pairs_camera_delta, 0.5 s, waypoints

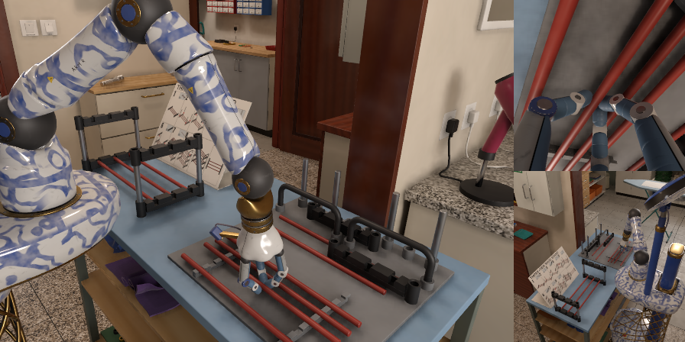R 14 231 816, 9 87 48, 73 -38 56, 6, tips 0 -18 146, 4 5 145, -7 5 144. Base. Camera 1366, 2 -92 -40

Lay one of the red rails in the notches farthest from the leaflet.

position x=+0 y=-27 z=-12 grip=-6 thumb thumb_x=+0 thumb_y=+16 thumb_z=-8 index index_x=-14 index_y=-11 index_z=-10 middle middle_x=+13 middle_y=-9 middle_z=-9 | base forward=+0 left=+0 turn_left=+0.0
